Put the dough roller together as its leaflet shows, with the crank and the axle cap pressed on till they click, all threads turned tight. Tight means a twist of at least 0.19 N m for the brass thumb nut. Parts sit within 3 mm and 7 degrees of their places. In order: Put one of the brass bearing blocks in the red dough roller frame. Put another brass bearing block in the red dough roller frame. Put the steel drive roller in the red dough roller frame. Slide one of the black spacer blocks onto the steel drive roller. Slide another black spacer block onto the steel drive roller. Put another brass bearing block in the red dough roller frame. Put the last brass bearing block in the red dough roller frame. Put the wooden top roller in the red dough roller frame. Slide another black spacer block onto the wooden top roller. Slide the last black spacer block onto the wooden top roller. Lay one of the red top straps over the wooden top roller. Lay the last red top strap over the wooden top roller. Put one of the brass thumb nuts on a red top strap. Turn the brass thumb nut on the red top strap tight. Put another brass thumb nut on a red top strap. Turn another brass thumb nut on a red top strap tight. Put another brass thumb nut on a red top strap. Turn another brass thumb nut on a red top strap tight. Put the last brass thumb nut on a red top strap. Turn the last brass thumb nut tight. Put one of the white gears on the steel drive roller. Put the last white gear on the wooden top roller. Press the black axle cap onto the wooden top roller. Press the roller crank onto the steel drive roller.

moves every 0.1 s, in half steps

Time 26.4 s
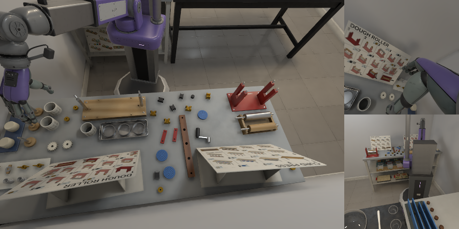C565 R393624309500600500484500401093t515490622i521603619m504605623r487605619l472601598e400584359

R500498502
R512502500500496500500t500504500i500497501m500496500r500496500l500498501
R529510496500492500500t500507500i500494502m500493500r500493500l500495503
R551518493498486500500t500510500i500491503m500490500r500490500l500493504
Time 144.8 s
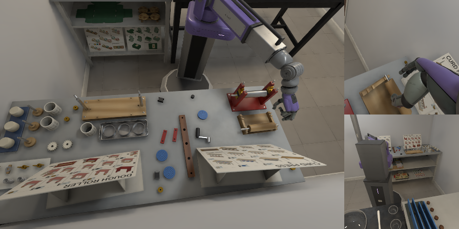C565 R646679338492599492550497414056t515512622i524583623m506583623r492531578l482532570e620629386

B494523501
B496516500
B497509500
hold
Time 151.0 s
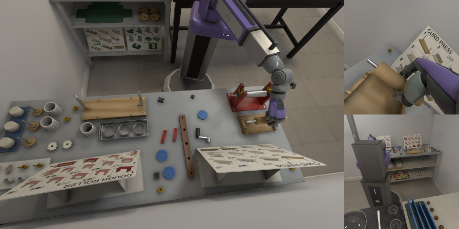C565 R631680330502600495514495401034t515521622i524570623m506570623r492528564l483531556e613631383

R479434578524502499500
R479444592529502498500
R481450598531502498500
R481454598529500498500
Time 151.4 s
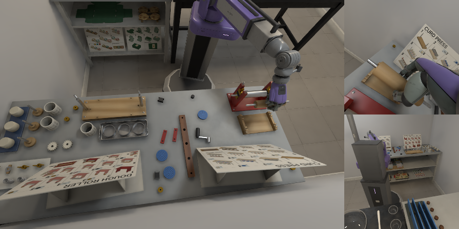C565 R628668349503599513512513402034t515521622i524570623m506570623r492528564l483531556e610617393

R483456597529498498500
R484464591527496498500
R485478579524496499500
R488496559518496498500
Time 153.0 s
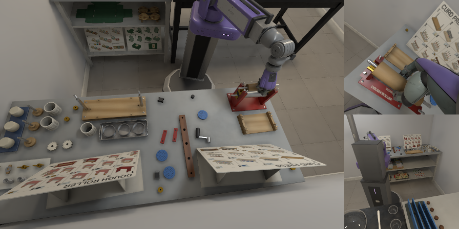C565 R624673373500594535512535407034t515521622i524570623m506570623r492528564l483531556e607618404

R494514501
R492506501500500502500
R494504499499500506500
R498506500499500510500
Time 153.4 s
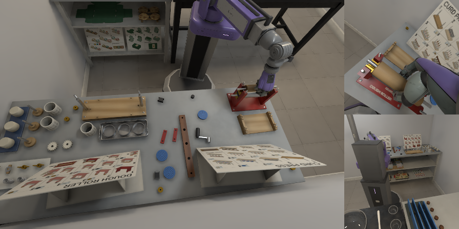C565 R623675373498594535511535407034t515521622i524570623m506570623r492528564l483531556e607620404

R500508502499500510500
R500508502499500508500
hold
hold
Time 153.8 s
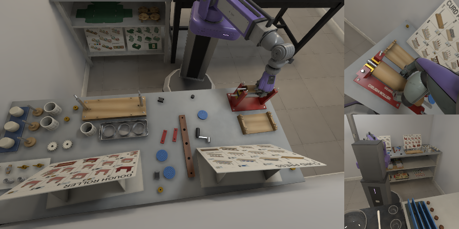C565 R623677373493594534510535407034t516521622i524570623m506570623r492528564l483531556e610621404

hold
R500500500499502504500
R502500500497504508500
hold
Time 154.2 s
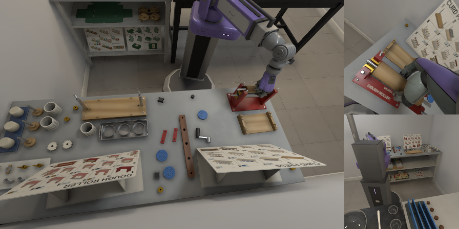C565 R624677373491594533507534406034t514521622i524570623m506570623r492528564l483531556e611622404

hold
hold
R497496504501498496500
R497496506501498490500
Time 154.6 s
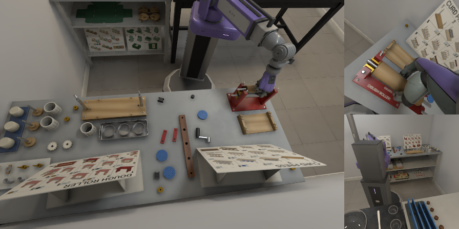C565 R624677373491594533508534406034t515521622i524570623m506570623r492528564l483531556e611622405

R497500504
R498504502501500496500
R498508502
R498506502
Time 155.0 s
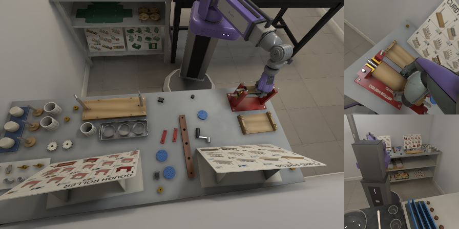C565 R624679373495594534509534407034t515521622i524570623m506570623r492528564l483531556e609623405

R498504502
R500504502
hold
hold
R498498502
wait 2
Rt502511497i499494499m500494498
R500500502t499500500i500499500m499500500r500500501
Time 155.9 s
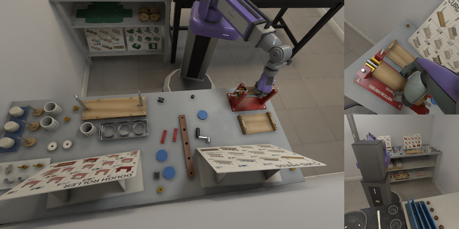C565 R624680373495594534509534407034t514521622i524570623m506571623r492528564l483531556e610624405

Rt500499500i500501500m500501500r500500501
Rr500500499
Rt501500500i500501500m500501500r500500499
Rt500499500i500501500m500501500
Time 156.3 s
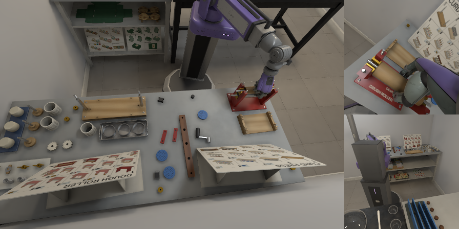C565 R624680373495594534509534407038t514519622i524572623m506572624r492528565l483531556e610624405

R498498502t500495500i500505500m500505500r500500501l500500501
Rt500493500i500509500m500508500r499501506l500501505
Rt501493500i500509500m500508500l500499507
Rt501497500r499502509l500501507
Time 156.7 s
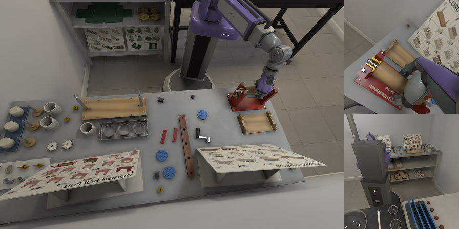C565 R624680373495594534509534407052t514513622i524580623m506580624r492529570l483531561e610624405

Rt501500500m500502499
Rr500502504l500501503
Rr500501503l500501506
hold
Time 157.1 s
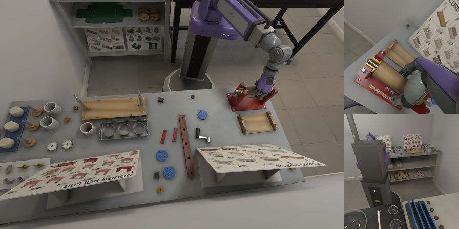C565 R624680373495594534509534407054t515513622i524582623m506582623r491531576l483531567e610624405

R496496499l500501502
Rl500501502
R498496500
R500496502
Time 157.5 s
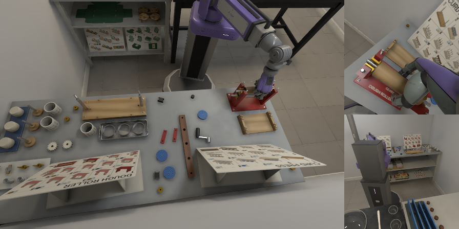C565 R624679373495594534509534407054t515513622i524582623m506582623r491531578l482532570e610624405

R500490500l500500501
R499484496
R499472492
R500462488
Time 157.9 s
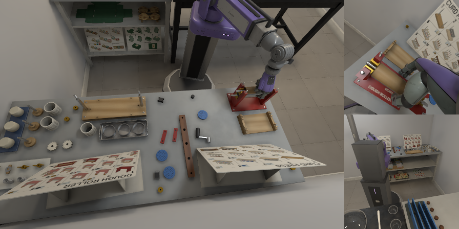C565 R624676372495594534509534407054t515513622i524582623m506582623r491531578l482532570e610621404

R500456486
R502458486
R501468490
hold
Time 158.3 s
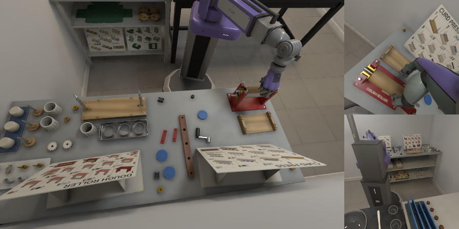C565 R624668369495594534509534406054t515513622i524582623m506582623r491531578l482532570e611615401

R498494500
hold
hold
R494480499t500502500i499503500m500499500
R485462494t500505500i499499500m500495500
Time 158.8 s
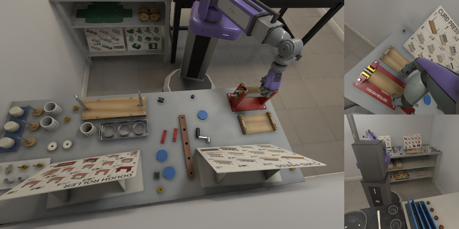C565 R624667369495594534509534407054t515513622i524583623m506582623r491531578l482532570e610613400

R462458483498500498500i500495499
R437468471499502496500i500493499m500495500
R410490462497504495500i500493500m500496500
R391510455495504495500i500497500
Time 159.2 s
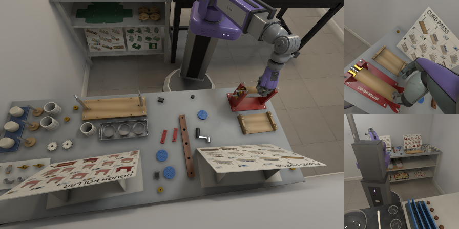C565 R613661363497594533509533406043t515518622i524577623m506576623r491531578l482532570e600608396

R377526457493506495500t500501500i500497500
R372532462493506495500t500502500
R369536470492506497500t499500500i500499500
R366536474490508497500t500507499i500496500m500496500r500500498l500500499
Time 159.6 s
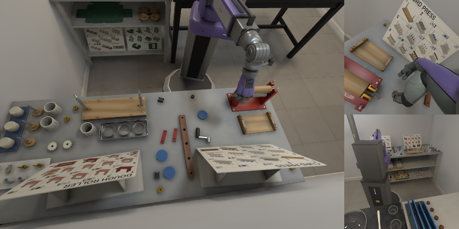C565 R587667355502596528506528404040t515519622i524574623m506574623r491531578l482532570e577614392

R365534482490510499500t500501500i500500501m500500501r500500499l500500501
R364532490488510498500t500501500i500501500m500501500
R365532496488510500500
R365532502490510501500
